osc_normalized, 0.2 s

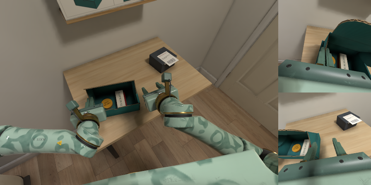R 430 -119 158, 85 12 -51, 19 -98 10, 50. L 439 132 119, 92 9 -39, 11 -99 5, 2. Base. Head -10 55. Camera 119 -13 596, 56 -10 -82, -18 -98 0

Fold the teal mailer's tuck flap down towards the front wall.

[0.046, -0.003, 0.112, -0.111, 0.093, 0.160, 0.08, 0.000, 0.000, 0.000, 0.000, 0.000, 0.000, 1.00, 0.000, 0.000, 0.000, 0.000, 0.000]
